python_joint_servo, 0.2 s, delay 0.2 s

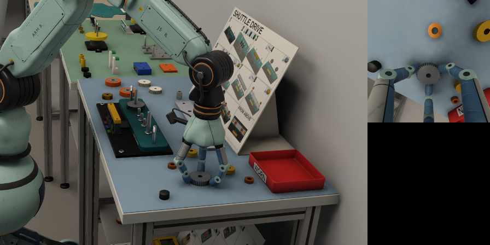R joints 44 22 92 10 59 -57, 366 -347 15, 0 1 -100, 99 16 0, 48, tips 0 -31 146, 27 15 147, -29 17 146. Torso joints 147. Base. Camera -41 -1401 639, 29 87 -40, 95 -29 8
arm.servo_j([0.762, 0.378, 1.606, 0.167, 1.025, -0.999])
arm.gripper.move(0.048)
arm.move_thumb(0.000, -0.031, 0.146)
arm.move_index(0.027, 0.015, 0.147)
arm.move_middle(-0.029, 0.017, 0.146)
torso.move(0.147)
base.move(0.000, 0.000, 0.000)

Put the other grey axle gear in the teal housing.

arm.servo_j([0.762, 0.380, 1.602, 0.168, 1.029, -0.999])
arm.gripper.move(0.028)
arm.move_thumb(0.000, -0.017, 0.141)
arm.move_index(0.007, 0.004, 0.138)
arm.move_middle(-0.009, 0.005, 0.139)
